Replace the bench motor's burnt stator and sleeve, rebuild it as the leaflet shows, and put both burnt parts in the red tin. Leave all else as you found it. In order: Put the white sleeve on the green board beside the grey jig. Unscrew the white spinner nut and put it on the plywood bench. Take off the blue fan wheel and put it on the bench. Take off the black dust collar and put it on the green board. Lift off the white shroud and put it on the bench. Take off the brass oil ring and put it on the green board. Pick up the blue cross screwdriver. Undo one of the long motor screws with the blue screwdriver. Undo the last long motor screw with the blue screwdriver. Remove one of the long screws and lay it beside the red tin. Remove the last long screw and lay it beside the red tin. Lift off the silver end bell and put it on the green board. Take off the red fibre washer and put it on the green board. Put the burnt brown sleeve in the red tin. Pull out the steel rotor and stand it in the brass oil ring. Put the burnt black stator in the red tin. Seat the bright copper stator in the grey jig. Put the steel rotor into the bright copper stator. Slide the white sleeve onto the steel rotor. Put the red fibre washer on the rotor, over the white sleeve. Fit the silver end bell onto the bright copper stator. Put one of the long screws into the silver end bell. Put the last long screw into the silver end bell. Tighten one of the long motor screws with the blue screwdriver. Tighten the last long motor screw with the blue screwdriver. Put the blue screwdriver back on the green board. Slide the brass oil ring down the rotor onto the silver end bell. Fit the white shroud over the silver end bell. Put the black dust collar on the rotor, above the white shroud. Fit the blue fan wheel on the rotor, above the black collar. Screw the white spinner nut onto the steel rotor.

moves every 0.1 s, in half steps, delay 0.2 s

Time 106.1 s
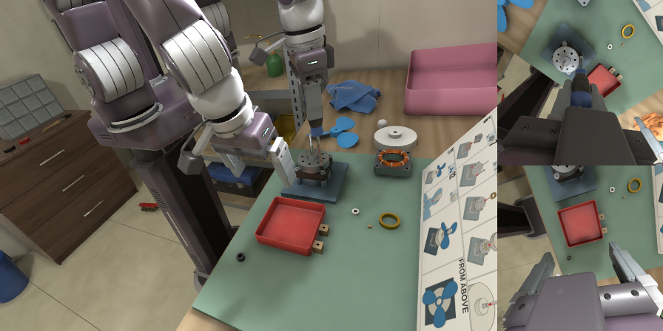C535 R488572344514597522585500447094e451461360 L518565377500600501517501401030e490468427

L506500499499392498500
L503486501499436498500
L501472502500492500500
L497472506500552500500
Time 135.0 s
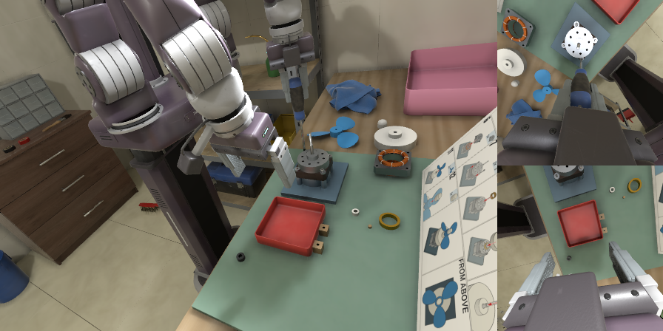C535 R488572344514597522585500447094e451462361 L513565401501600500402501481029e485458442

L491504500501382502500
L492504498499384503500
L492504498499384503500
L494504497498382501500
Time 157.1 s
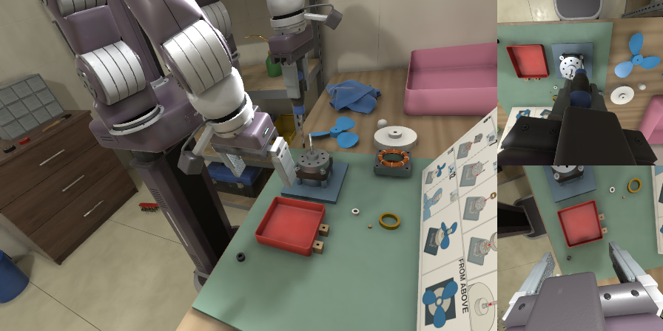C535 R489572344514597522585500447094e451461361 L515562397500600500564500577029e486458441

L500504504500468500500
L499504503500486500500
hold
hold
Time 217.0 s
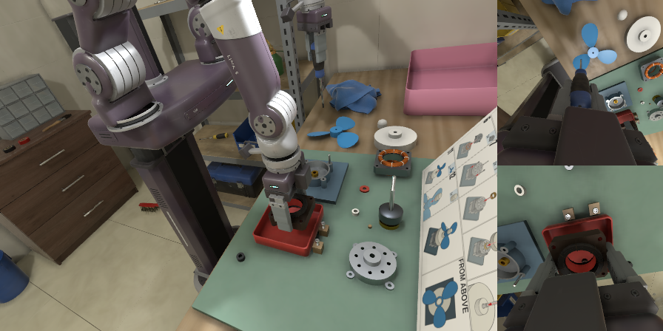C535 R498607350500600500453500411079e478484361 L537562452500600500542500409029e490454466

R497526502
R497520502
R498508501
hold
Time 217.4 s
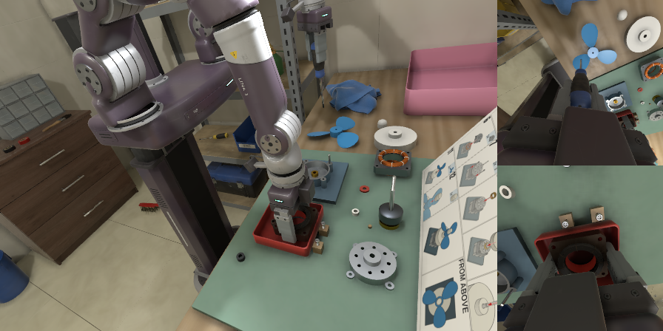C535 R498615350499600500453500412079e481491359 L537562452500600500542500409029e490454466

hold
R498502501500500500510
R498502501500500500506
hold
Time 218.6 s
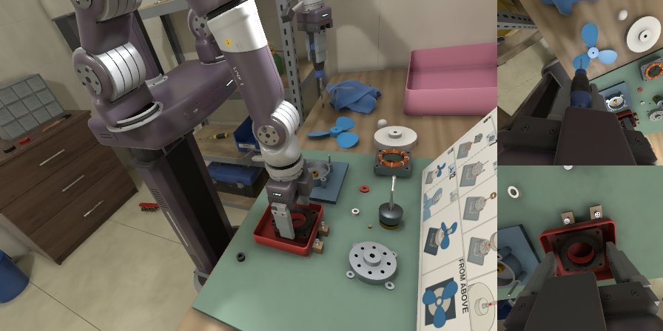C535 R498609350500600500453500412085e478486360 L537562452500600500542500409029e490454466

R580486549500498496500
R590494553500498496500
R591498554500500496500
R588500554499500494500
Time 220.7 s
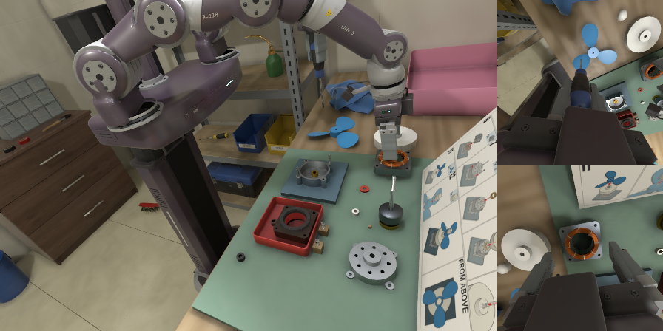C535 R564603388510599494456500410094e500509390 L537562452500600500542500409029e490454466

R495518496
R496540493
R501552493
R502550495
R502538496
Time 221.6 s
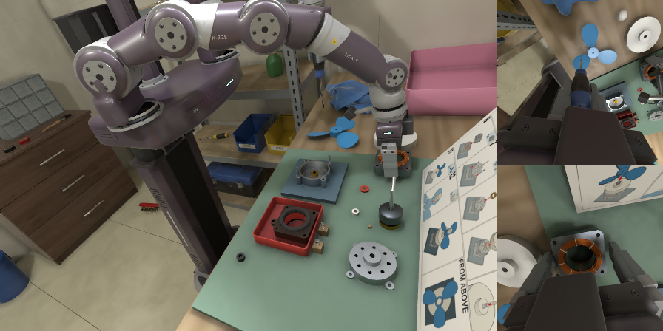C535 R565617386510599494456500410094e501521389 L537562452500600500542500409029e490454466

R498498501502500499460
R497498499502500499460
R497498499500500500460
R497498499500500500490
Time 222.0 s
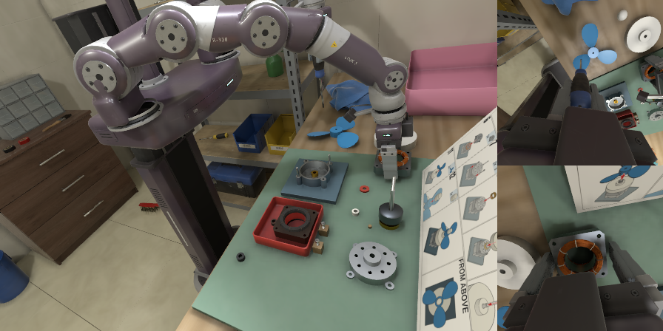C535 R565617387510599495456500410089e501521389 L537562452500600500542500409029e490454466

R497498499500500500490
R497498499500500500490
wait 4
R497498499
hold
R496498500
hold
hold
R496480500
R491460500
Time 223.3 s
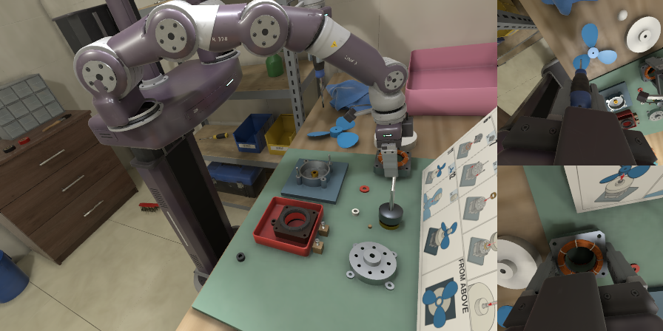C535 R565617387511599495456500410079e501521389 L537562452500600500542500409029e490454466

R470438501
R438426500
R413428501
R402436501498502501500
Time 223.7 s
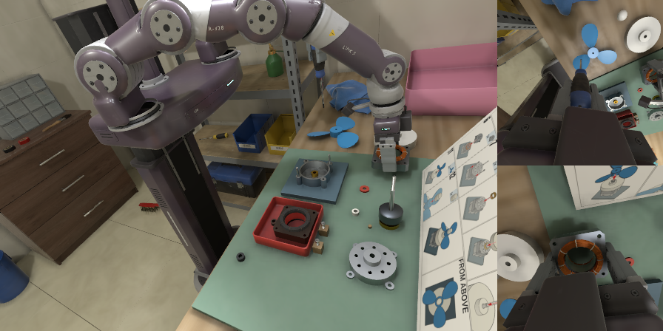C535 R561610387511599495456500410079e498506389 L537562452500600500542500409029e490454466

R397444501
R397450501
R397460501
R395472502
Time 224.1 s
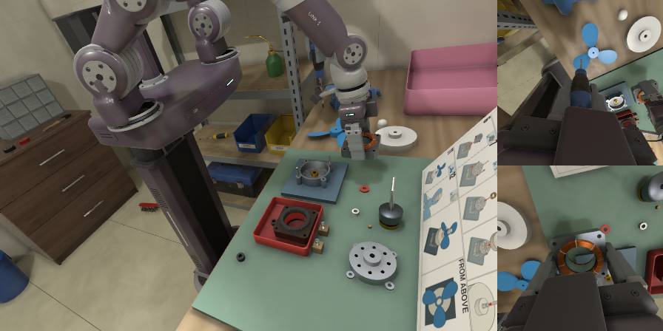C535 R543599387512599494455500411079e491489390 L537562452500600499542500409029e490454466

R402496501
R418518501501502502500
R450518501
R482506501
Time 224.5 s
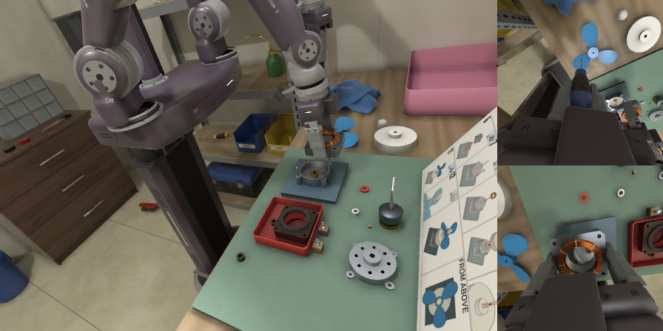C535 R522594388511599495455500411079e480477390 L537562452500600500542500409029e490454466

hold
hold
hold
hold
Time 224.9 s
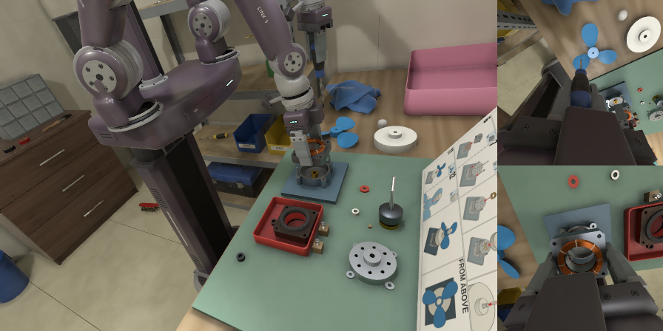C535 R516597388510599495454500411079e480478390 L537562452500600500542500409029e490454466

R497508499
R497520499
R497518499
R498508501
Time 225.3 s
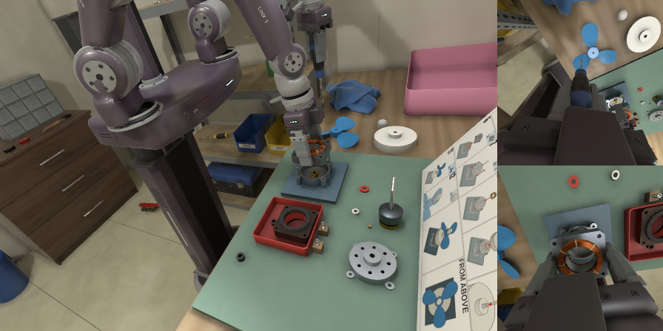C535 R516599388510599495454500411079e481480390 L537562452500600500542500409029e490454466

R497506499
R496508500
R497504499
hold
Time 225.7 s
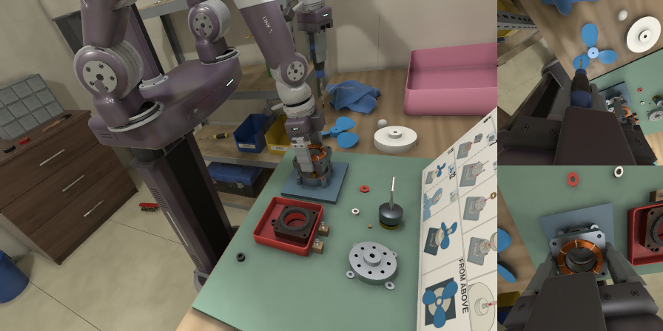C535 R516602388510599495454500411079e482481390 L537562452500600500542500409029e490454466

hold
hold
R496512500
R496526500
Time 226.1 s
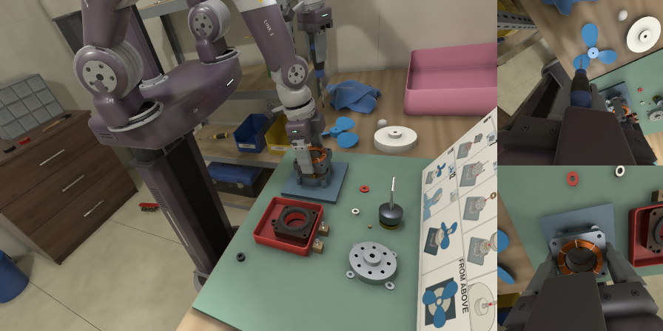C535 R516603388511599495454500411079e482482390 L537562452500600500542500409029e490454466

R496528500
R497516499
R496506500
hold
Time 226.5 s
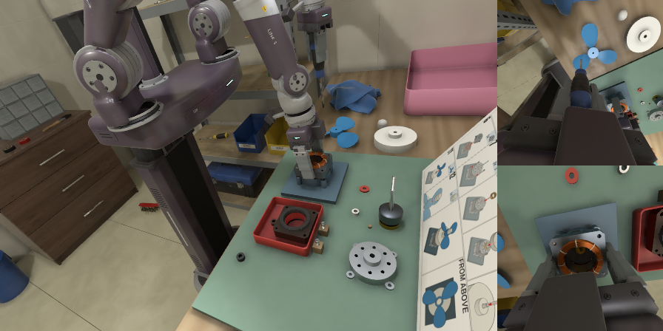C535 R516608388511599495454500411079e484487390 L537562452500600500542500409029e490454466

hold
R497500499500500500511
hold
hold
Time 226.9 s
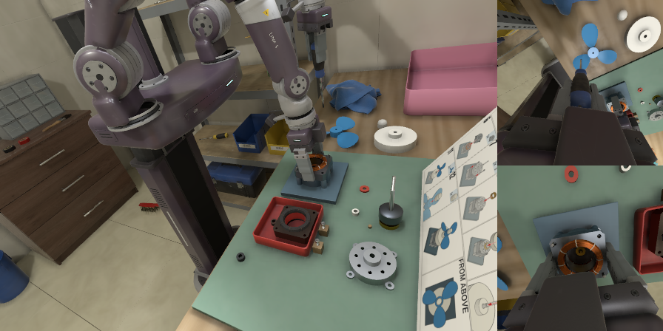C535 R516609388511599495454500411079e484487390 L537562452500600500542500409029e490454466

R497500499
R497496499
R497476499
R498452501
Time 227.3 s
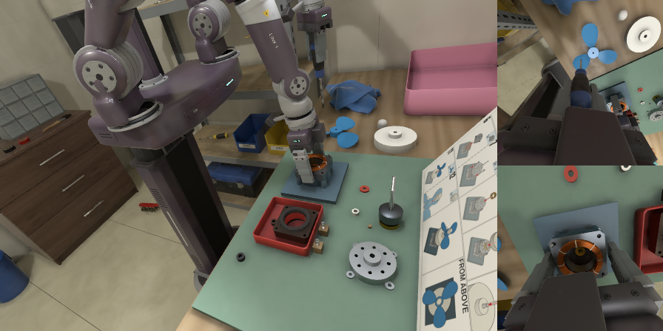C535 R516609388510599495455500411090e484488390 L537562452500600500542500409029e490454466

R498440501
R500442496500500500460
R516450471501500502460
R536456443500500504460
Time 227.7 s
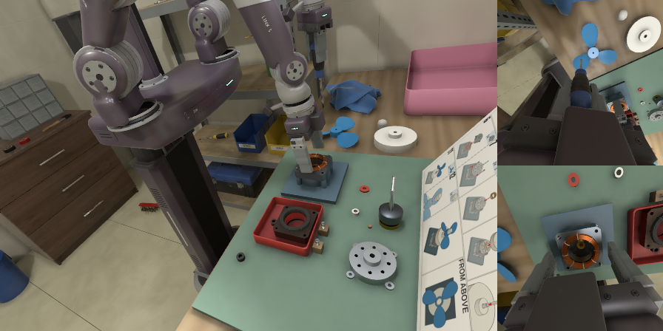C535 R516600388511599495455500411089e481481390 L537562452500600500542500409029e490454466

R552466425501500506474
R555476418504500507500
R557480415503500505500
R556480416503500505500
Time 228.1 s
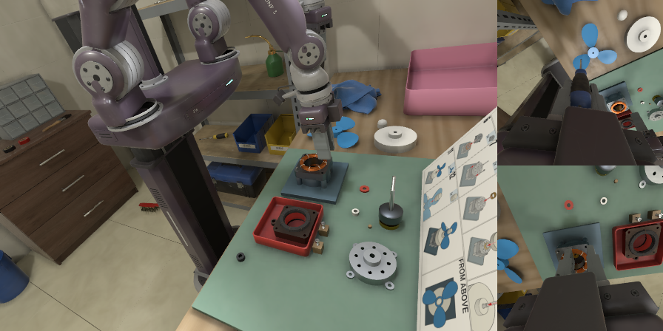C535 R525592376508600496455500411024e481476384 L537562452500600499542500409029e490454466

R556480416501500506500
R554480417500500504500
R556480416500500504500
R551482420502500503500
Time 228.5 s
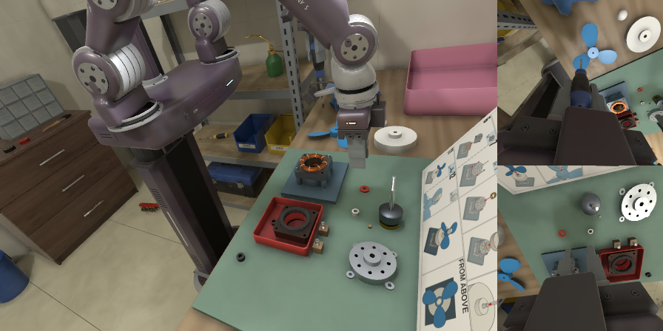C535 R537588358503600499455500411024e486482373 L537562452500600500542500409029e490454466

R532488447501500502500
hold
hold
hold
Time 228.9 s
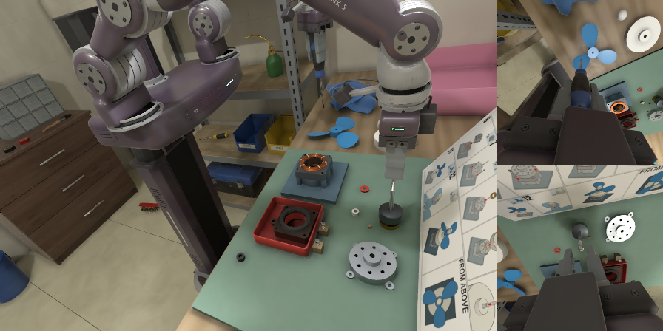C535 R546585344500600501455501411024e490491364 L537562452500600500542500409029e490454466

hold
hold
R500500500
R501500502
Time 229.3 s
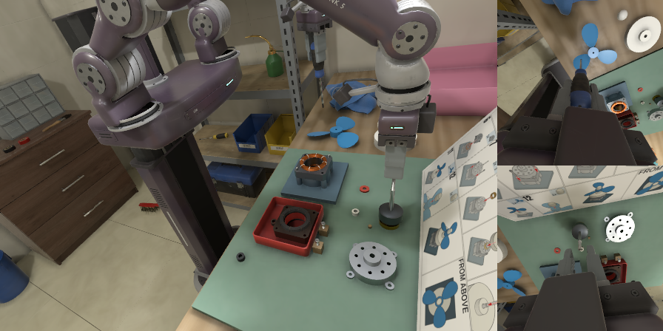C535 R546585345500600500455500411024e490491365 L536562452500600500542500409029e490454466

hold
R498498501
hold
hold
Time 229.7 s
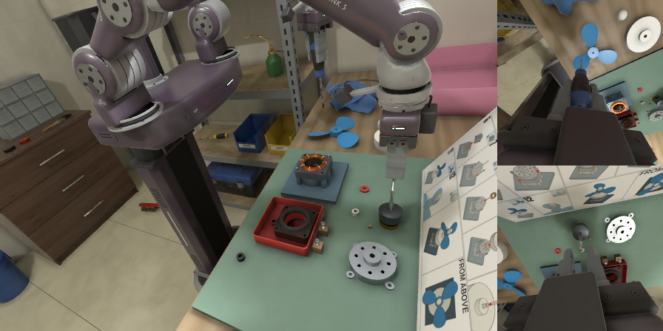C535 R546585345500600500455500411024e490491365 L537562452500600500542500409029e490454466

R499534498
R498570497
R496588498
R497584499500500500500
R498560501
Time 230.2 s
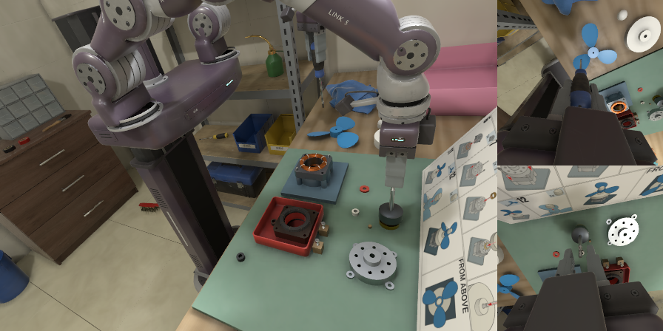C535 R546595345500600500455500411024e493499363 L537562452500600500542500409029e490454466

R498532501
R498512501
hold
hold
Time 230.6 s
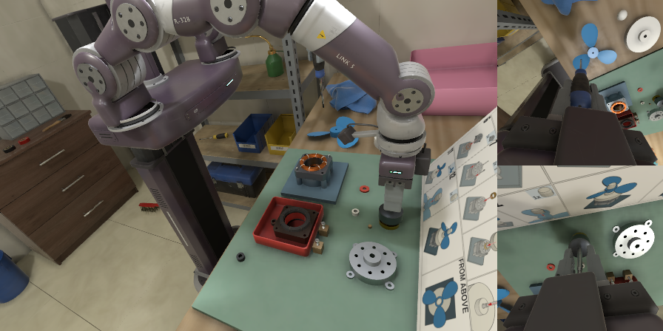C535 R546606345499600500455500411024e494506363 L537562452500600500542500409029e490454466

R500498500499500498476
hold
R498498501500500500500
hold
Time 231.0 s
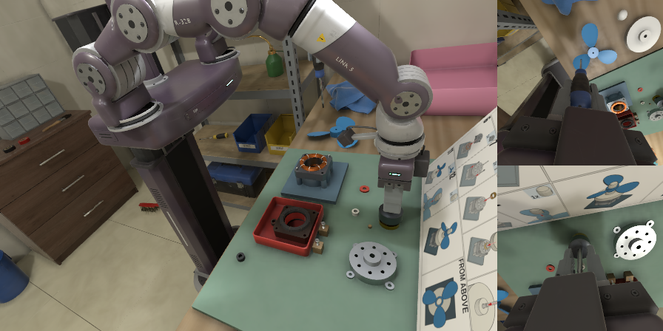C535 R546606345500600500455500411022e494506363 L537562452500600500542500409029e490454466

R496498500
hold
hold
hold
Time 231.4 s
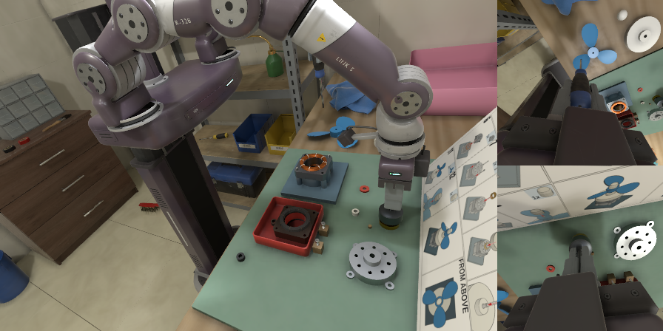C535 R546606345500600500455500411008e494506363 L537562452500600500542500409029e490454466

hold
hold
R496498500
hold
R496496500
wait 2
R498466501
R494436506
R478426531
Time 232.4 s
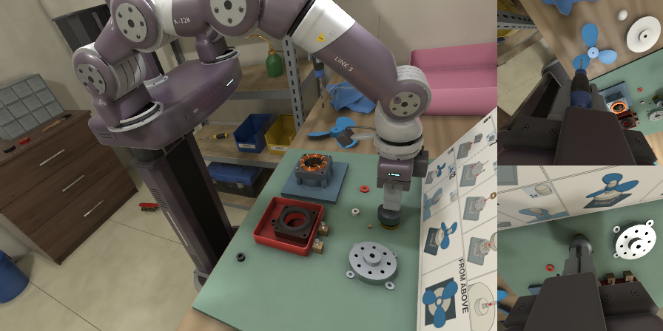C535 R546606345500600500455500411008e494506363 L537562452500600500542500409029e490454466

R457436559
R444450580
R439460587
R437466591
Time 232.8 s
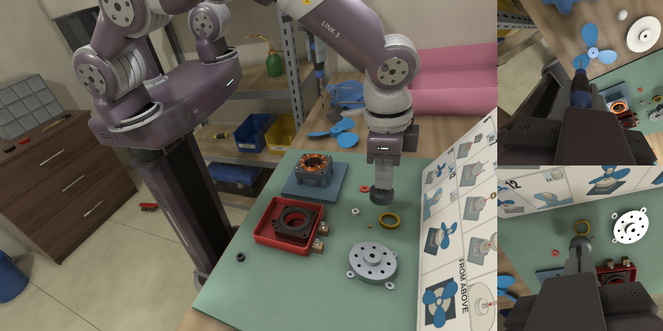C535 R540593353501600500455500411008e489488370 L537562452500600500542500409029e490454466

R436466589
R436468589
R437470588
R442490581
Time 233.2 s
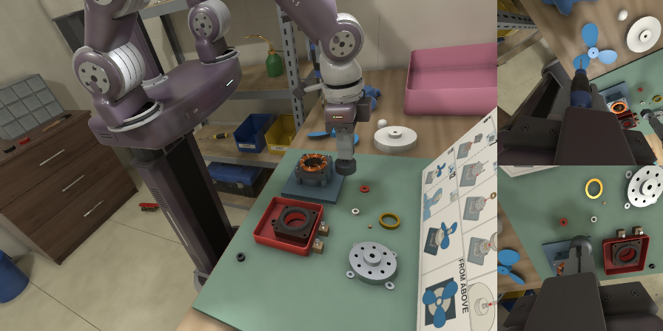C535 R529587369501600500455500411008e483478378 L537562452500600500542500409029e490454466

R452512569
R469516543
hold
hold
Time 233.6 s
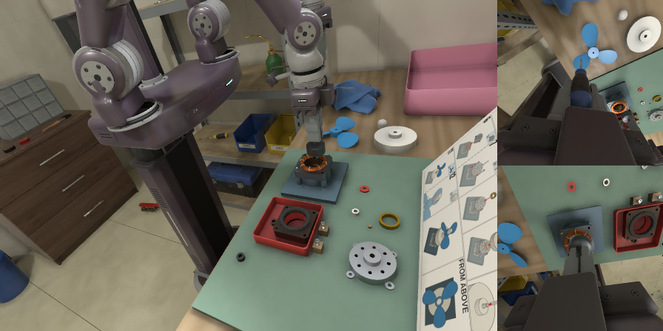C535 R517586387500600500455500411008e477471388 L536562452500600500542500409029e490454466

hold
hold
hold
R497518499
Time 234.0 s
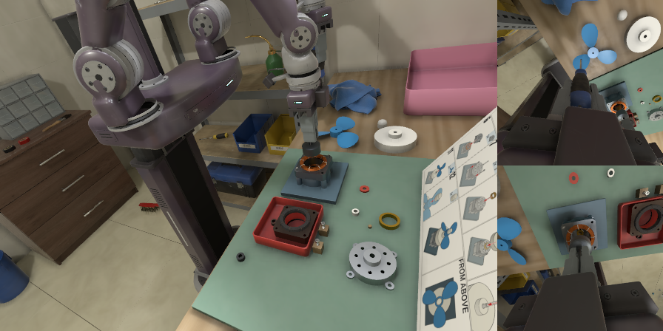C535 R516586388500600500455500411008e477471388 L537562452500600500542500409029e490454466

R497534499
R497530499
R498514501
R498508501
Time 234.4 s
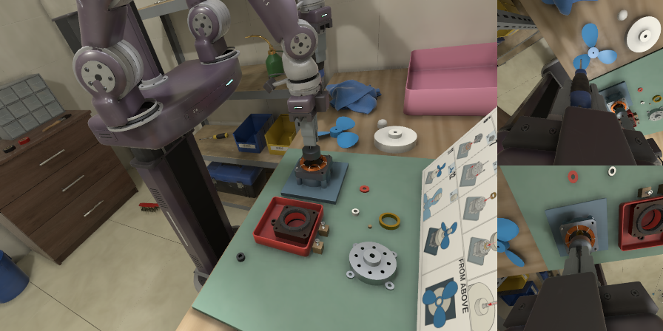C535 R516591388500600500455500411008e480475388 L537562452500600500542500409029e490454466

R496510500
R497506499
hold
hold
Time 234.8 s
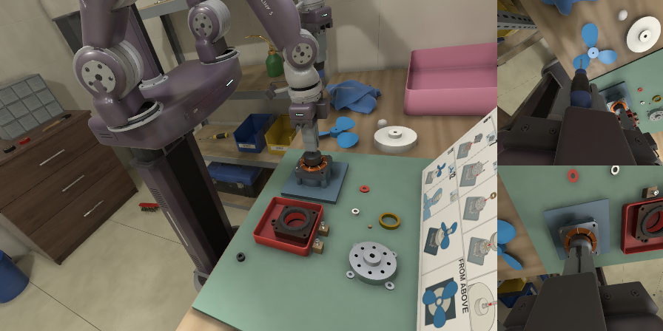C535 R516594388500600500455500411008e481476388 L537562452500600500542500409029e490454466

hold
R496510500
R496520500
R497522499
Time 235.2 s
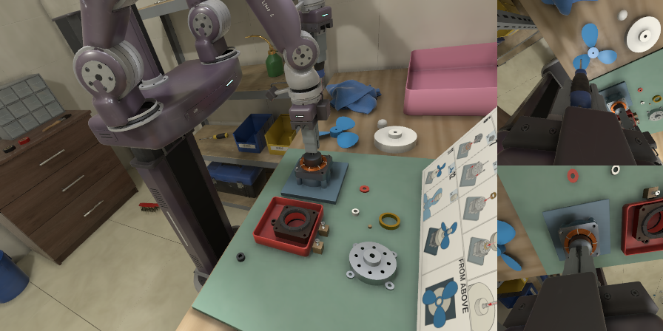C535 R516594388500600500455500411008e481477388 L537562452500600500542500409029e490454466

R500516500
R498514501
R497512499
R496506500
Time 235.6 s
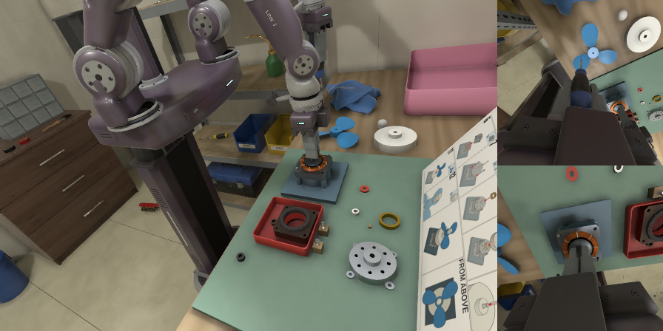C535 R517599388500600500455500411008e484481388 L537562452500600500542500409029e490454466

hold
hold
R497500499501500502513
hold
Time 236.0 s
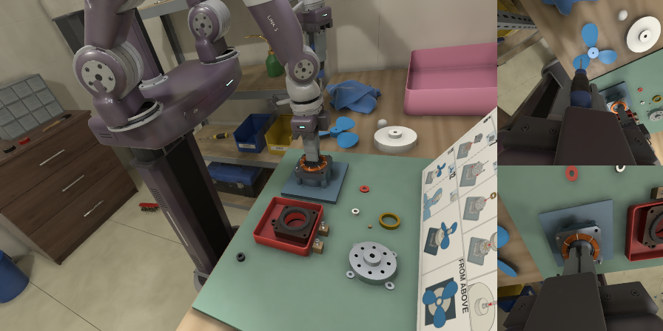C535 R516601388501600500455500411008e484481388 L537562452500600500542500409029e490454466

hold
hold
R497482499
R498452501
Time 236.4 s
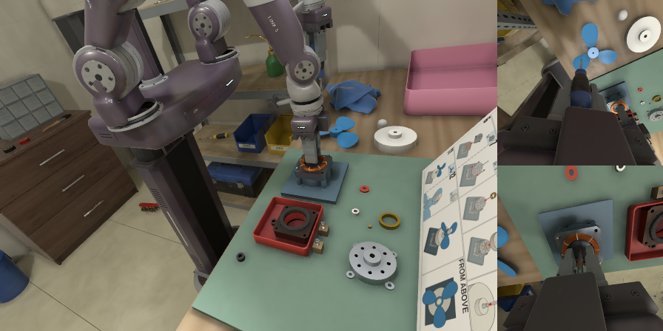C535 R516601388500600500455500411021e484482388 L537562452500600500542500409029e490454466

R498428501
R497422499
R497422499
R497422499
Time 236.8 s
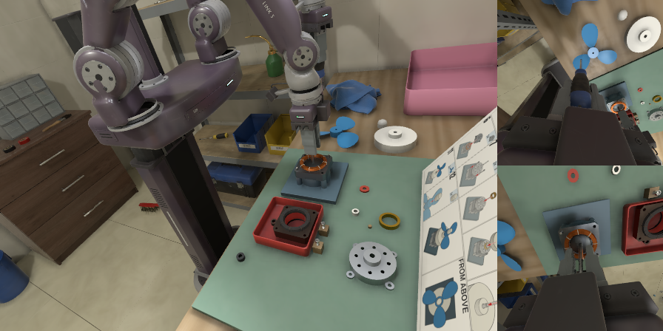C535 R516593388500600500455500411021e480476388 L537562452500600500542500409029e490454466

R506442485500500500509
R519476457
R528516436
R531548432
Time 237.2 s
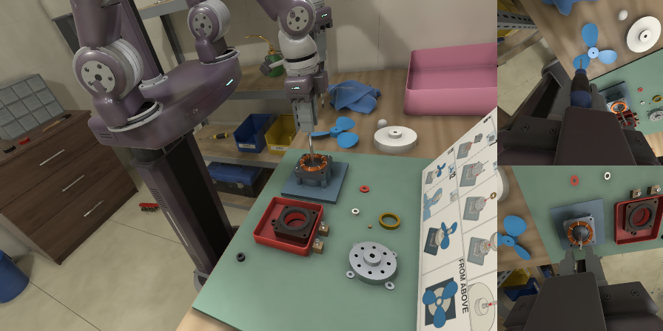C535 R517578387501600500455500411029e473466387 L537562452500600500542500409029e490454466

R529566438
R527574441
R525576442
R525576442
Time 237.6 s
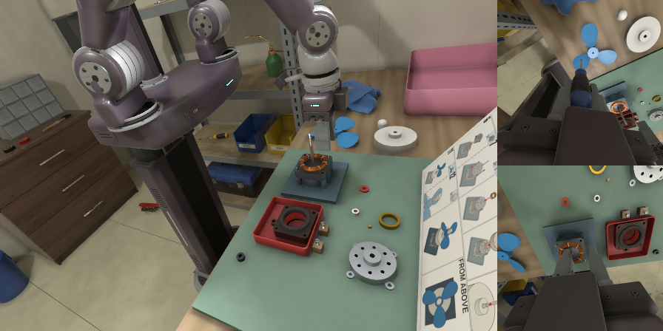C535 R523586373500600501455501411030e480474380 L537562452500600500542500409029e490454466

R525576442
R526576444
R520560454
R508530477
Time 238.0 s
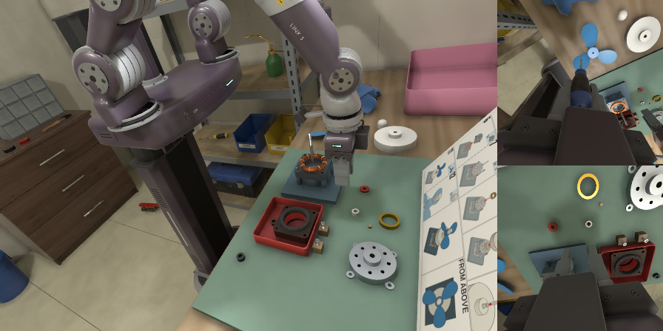C535 R530604360499600501455501411030e490494370 L537562452500600500542500409029e490454466

R500506496
hold
hold
hold
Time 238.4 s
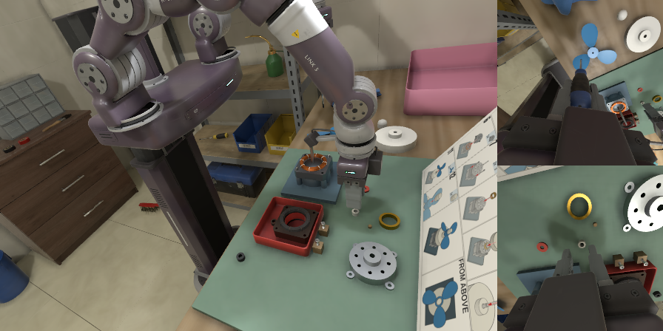C535 R532610356500600501455501411030e491497368 L537562452500600500542500409029e490454466

hold
R502500499
hold
hold
